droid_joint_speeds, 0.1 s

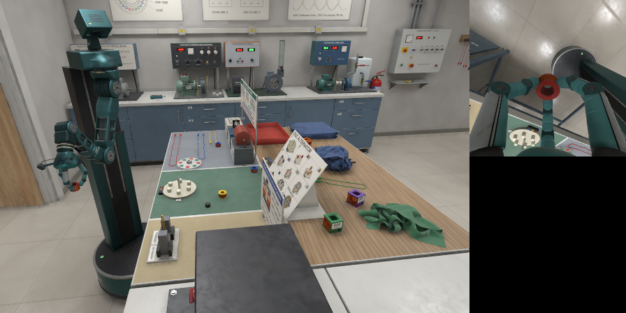R joints 64 18 129 16 -108 166, 270 -325 149, -1 0 -100, -77 64 0, 33, tips 0 -26 151, 22 13 152, -21 12 152. Torso joints 712. Base. Camera 1454 -656 752, -58 70 -42, 77 63 -1

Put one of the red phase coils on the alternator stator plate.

[0.00, 0.00, 0.00, 0.00, 0.00, 0.00, 0.87, 0.000, 0.000, 0.000, 0.000, 0.000, 0.000, 0.000, 0.000, 0.000, 0.000, 0.097, 0.001, 0.15]
